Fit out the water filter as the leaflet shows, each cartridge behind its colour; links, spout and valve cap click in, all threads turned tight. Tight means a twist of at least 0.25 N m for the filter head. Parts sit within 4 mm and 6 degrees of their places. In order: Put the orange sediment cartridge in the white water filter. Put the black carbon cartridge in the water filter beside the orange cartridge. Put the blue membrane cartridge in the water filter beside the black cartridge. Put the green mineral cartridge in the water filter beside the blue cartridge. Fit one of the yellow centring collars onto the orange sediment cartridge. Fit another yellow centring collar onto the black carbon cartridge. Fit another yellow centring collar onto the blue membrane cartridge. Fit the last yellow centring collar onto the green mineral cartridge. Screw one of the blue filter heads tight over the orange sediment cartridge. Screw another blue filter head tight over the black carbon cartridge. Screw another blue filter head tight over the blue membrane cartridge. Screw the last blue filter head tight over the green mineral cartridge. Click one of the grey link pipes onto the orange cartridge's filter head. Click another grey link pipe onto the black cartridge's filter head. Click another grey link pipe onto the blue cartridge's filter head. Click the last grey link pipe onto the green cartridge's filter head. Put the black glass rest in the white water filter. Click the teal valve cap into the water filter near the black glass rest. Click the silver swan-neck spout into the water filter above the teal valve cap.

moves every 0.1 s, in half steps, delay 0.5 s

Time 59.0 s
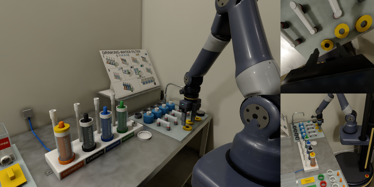C518 R563599428499600500584501554060e576466389

R502530499500502500500
R502532499
R502524499
R500512500
hold
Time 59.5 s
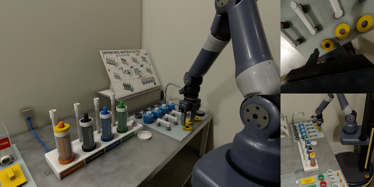C518 R562600428499600500584501554060e575467390

R502500499
R502500499502500499460
R502500499500500500460
R500498500500500500460
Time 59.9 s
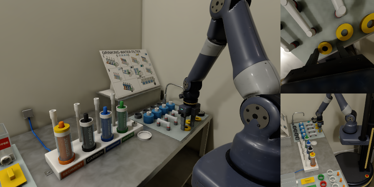C518 R562606428499600500585501553060e574470395

R500498500500500500460
R500500500500500500490
R502500499500500500490
R502498499500500500490
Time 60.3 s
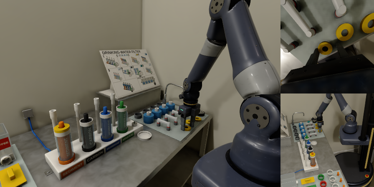C518 R562606427500600500585500553054e574470395

hold
R500500500
hold
hold
hold
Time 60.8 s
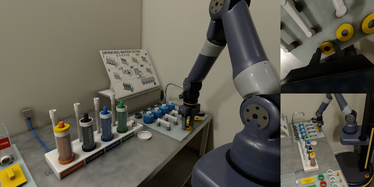C518 R562606428500600500585500553044e574470395

hold
R491482492
R477464482500498500500
R452450463500496500500
R426444446500496500500
R408444437500494500500
R403448435501492502500
R399448436499492503500
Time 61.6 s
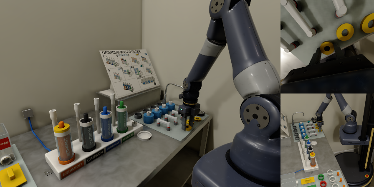C518 R561605427500600500585500553044e573469393

R398450438498492501500
R395450442498492501500
R391450443499492503500
R390450447499492503500
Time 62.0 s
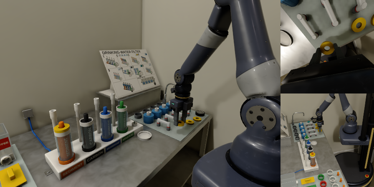C518 R547593417500600500583499556044e570463379

R391452449498490501500
R388452452498490501500
R385452455498492501500
R384454460500492500500
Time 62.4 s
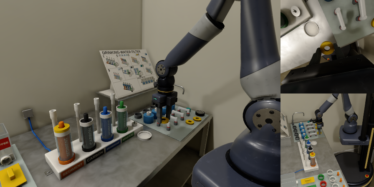C518 R524582403500600500579500561044e566460367

R383454462501492502500
R386456466499492503500
R386460467498492501500
R393470469500494500500
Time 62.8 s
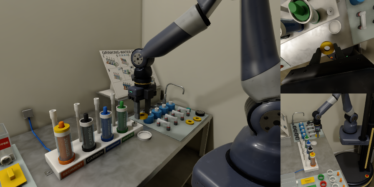C518 R500571392500600500574500567044e559461361

R403480473501496502500
R433500482
R461514490499498503500
R484512497
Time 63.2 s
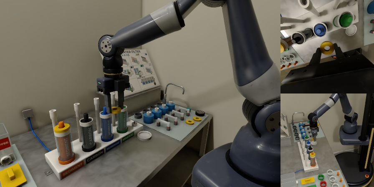C518 R470560382500600499570500572044e542469360

R497502499
hold
hold
hold
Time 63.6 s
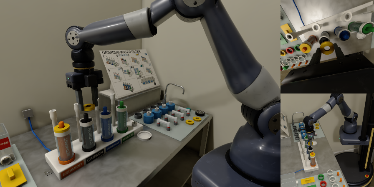C518 R453558377500600500568500574044e532476359

hold
hold
R504498501
hold
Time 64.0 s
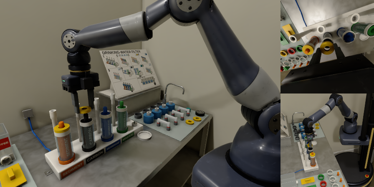C518 R451559377500600499567501574044e530477360

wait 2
R504510499
R504524499
R504530499
R502528499
R502524499
R500520500
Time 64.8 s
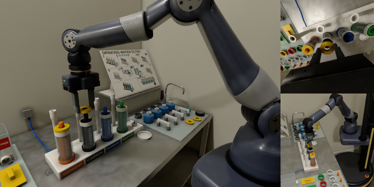C518 R451559377500600499567501574044e531477360

R503512501
R503504501
hold
hold
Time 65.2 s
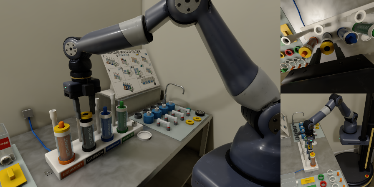C518 R451566377500600499567501574044e529479360

R502500499500500500512
hold
hold
hold
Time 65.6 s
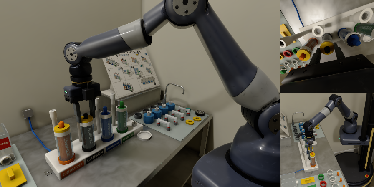C518 R451568377500600499567501574044e528479360

R502488499
R504470501
R515448508
R535430518500498500500
R561438533500496500504
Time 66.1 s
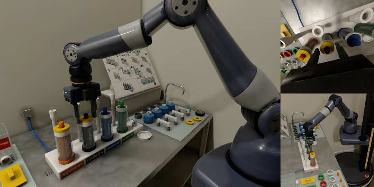C518 R451569377500600499567501574056e528479360

R589468549500494500500
R605502557500492500500
R607522558500490500500
R607532558499490498500
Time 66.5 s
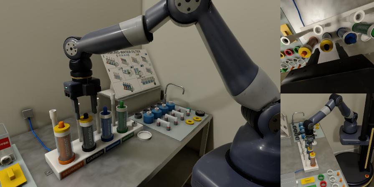C518 R452563377500600499567501574056e531477360

R605536557501490497500
R605538558502490499500
R605536557500490500500
R607536558500490500500
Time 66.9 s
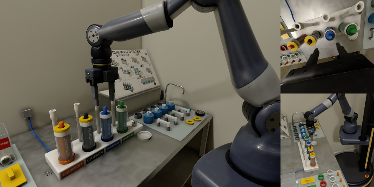C518 R473556389499600499563501578060e549466362

R605536557502488499500
R605538558502488499500
R605538558500488500500
R603536557500488500500
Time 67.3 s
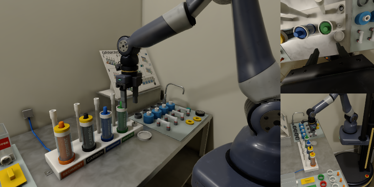C518 R493564400500600499558501582060e557462364

R605538558501490497500
R605538557501490497500
R605538558502490499500
R603538559502490499500
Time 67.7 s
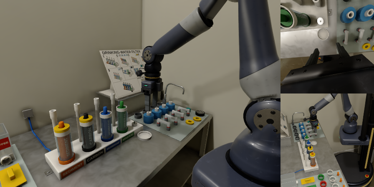C518 R516572413499600500550501586060e565460368

R603542559500490500500
R596546555500492500500
R582548547501494497500
R562546535501496497500
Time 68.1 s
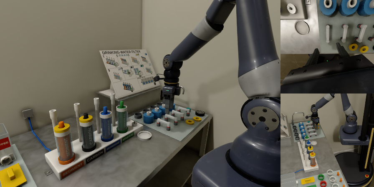C518 R539581425499600499543501590060e571461376

R537540522
R516528512
R506512504
hold
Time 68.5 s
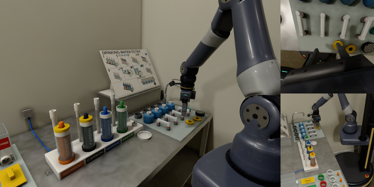C518 R561590438498600499536501593060e577465387

hold
hold
hold
R499500498
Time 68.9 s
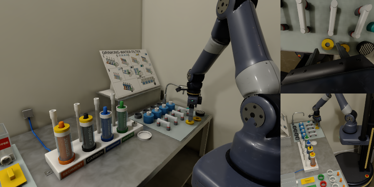C518 R570599443499600500535501594060e580470396

R497500499
hold
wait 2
R501514497
R501528497
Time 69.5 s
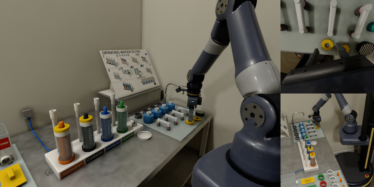C518 R570599443500600500535500594060e580470397

R500532500
R500524500
R500514500
hold
hold
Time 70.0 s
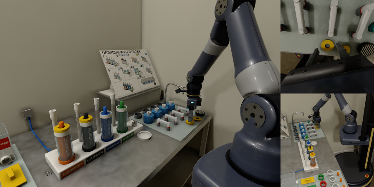C518 R570601443500600500535500594060e580471397

R502498499500498500460
R502498499500498500460
R502498499500500500460
R499498498500500500460
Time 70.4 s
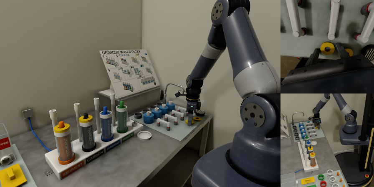C518 R570606443500600500535500594060e579474401

R499500498500500500490
R501500497500500500490
R502500499500500500490
hold
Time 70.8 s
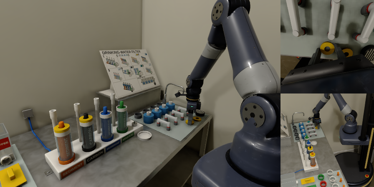C518 R570606443500600500534500594044e579474401

hold
hold
hold
R493482492
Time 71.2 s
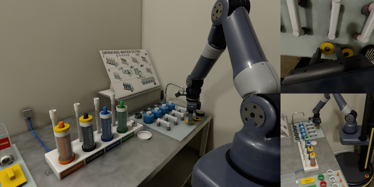C518 R570606443500600500534500594043e579474401

R482464478502502499500
R462450455502506499500
R442444432500508500500
R428442420498508501500
R421444418499510503500
R415446420499512503500
R411448426498512501500
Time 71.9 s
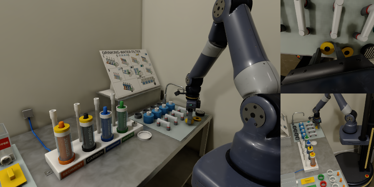C518 R568602441500600500535500594043e578471398

R405448434498512501500
R401448440498512501500
R396450445498512501500
R392452453499514503500
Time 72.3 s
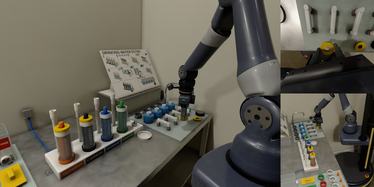C518 R551588423500600501542499591043e573461375

R388452461499514503500
R386452466498514501500
R383454469500512500500
R382456473501512502500
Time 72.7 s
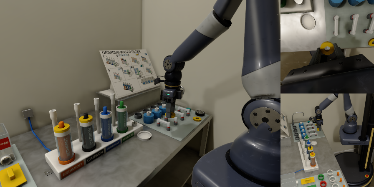C518 R532578410500600500549500587043e571458366

R381458478499512503500
R383462481498510501500
R389474483500508500500
R403484485501506502500
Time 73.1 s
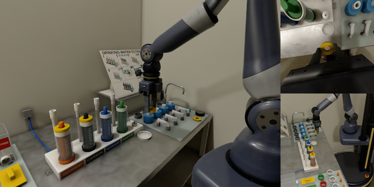C518 R508568400500600500558500582043e565459363

R434500490501504502500
R463514495
R485512499
hold
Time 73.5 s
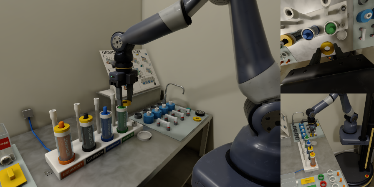C518 R482558395500600499565500576043e551464364

hold
hold
hold
hold
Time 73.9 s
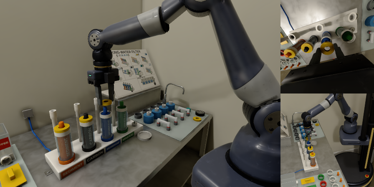C518 R466558393501600500567500574043e540471365

R504498501
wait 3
R503512501
R503524501
R502530499498502501500
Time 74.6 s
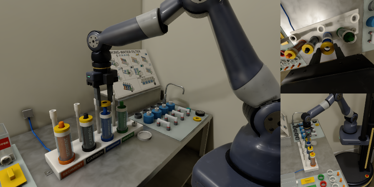C518 R465559393500600500567500574043e540471365

R502528499
R504526499
R502522499
R502512499
hold
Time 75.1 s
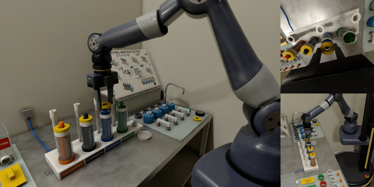C518 R465562393500600500567500574043e539472365

hold
R503500501500500500512
hold
hold
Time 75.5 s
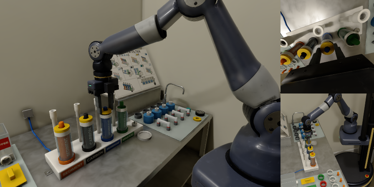C518 R465568393500600499568501574043e537473366

hold
R504488499
R504470499
R514450504
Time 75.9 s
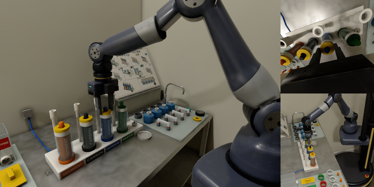C518 R465568393500600499568501574053e537474366

R532432515
R560440529500500500504
R588470543
R603502553
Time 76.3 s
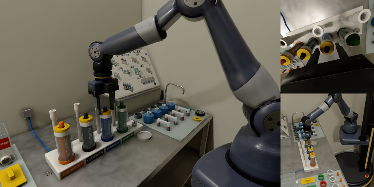C518 R465566393500600499568501574055e538473366

R608524553
R607536551
R605538550
R603538551502500499500
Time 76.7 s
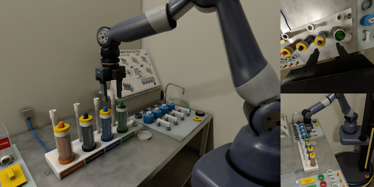C518 R478555399500600499568501574059e549466365

R603540553
R603540551
R603540551
R605540552
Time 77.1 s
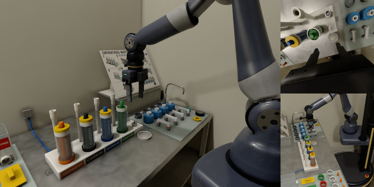C518 R498561409499600499568501574059e558462367

R603540553
R603540551
R601540551
R603540553
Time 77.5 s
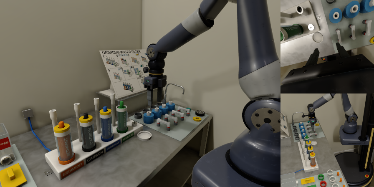C518 R523571422499600499568501574059e567461372

R603540553
R603540551
R603542553
R596544551
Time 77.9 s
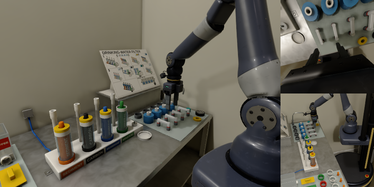C518 R546580433499600500568501574059e573462379

R584542544
R566538535
R540532521
R522522510
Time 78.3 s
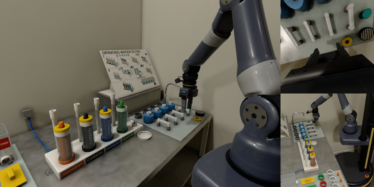C518 R566588443499600500568501573059e578465388

R508508504
hold
hold
hold
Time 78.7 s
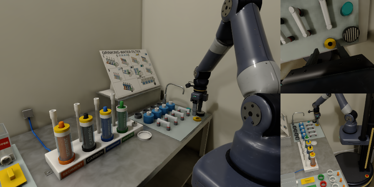C518 R583597452499600500568500573059e586471399

hold
hold
R497500499
hold
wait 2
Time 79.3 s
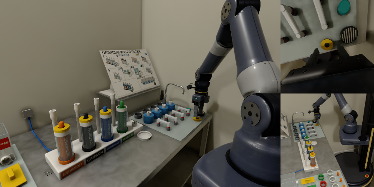C518 R584599453500600500568500573059e587473401

R501514497
R499528498501500502500
R500532500
R502526499
R502514499
hold
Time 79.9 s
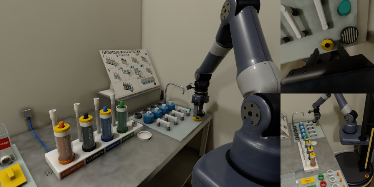C518 R584599453500600500568500573059e587473401

hold
R499498498500500500460
R499498498500500500460
R500500500500500500460
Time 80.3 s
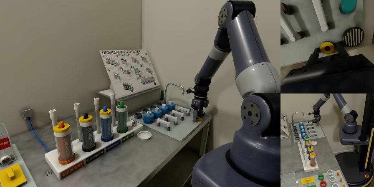C518 R584606453499600500568500573059e587477405

R500500500500500500460
R500500500500500500490
R502500499500500500490
R502500499500500500490
hold
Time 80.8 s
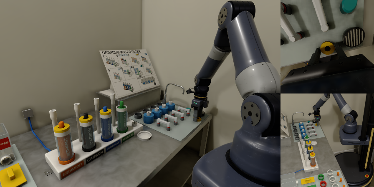C518 R584606453499600500568500573046e587477406

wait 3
R492484494
R481466485
R456452468
R432444453
R414442444
R407444440
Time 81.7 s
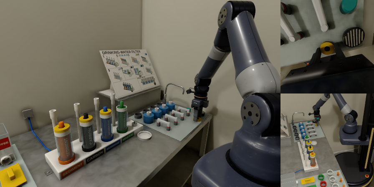C518 R583605452499600500568500573045e587476405

R405448440
R404450445
R401448446
R399448449
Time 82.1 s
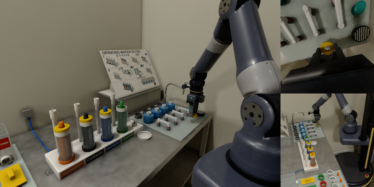C518 R572595445500600501568500573045e582470396

R399450453
R396452458
R395452461
R391452462
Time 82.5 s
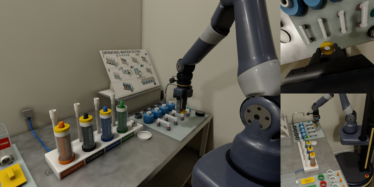C518 R551583432500600500568500573045e575463382

R390452466
R389452469
R390456471
R390460471
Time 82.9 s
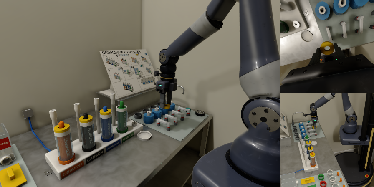C518 R528572422500600500568500574045e570460372

R399470474
R411482478
R439500486
R466514492
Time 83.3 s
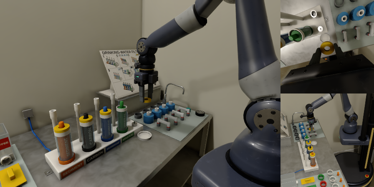C518 R504562415500600500568500574045e563461369

R487512498
hold
R504500499
hold
